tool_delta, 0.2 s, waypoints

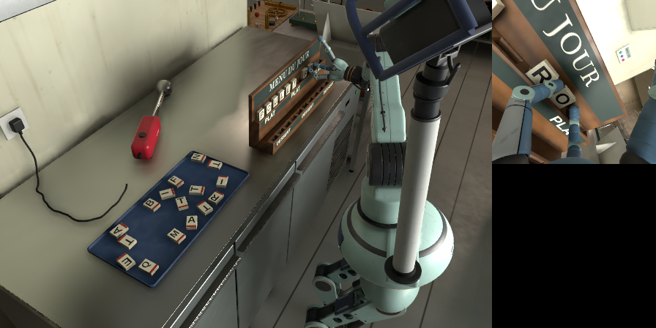R 266 810 1542, -85 -1 53, 47 -47 75, 102, tips 0 -28 147, 98 57 127, -32 19 147. Base. Camera 971, -1 66 75, 100 1 0

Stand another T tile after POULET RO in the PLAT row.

R500500500500500500499t500501500i500500500m501499500 B500500500
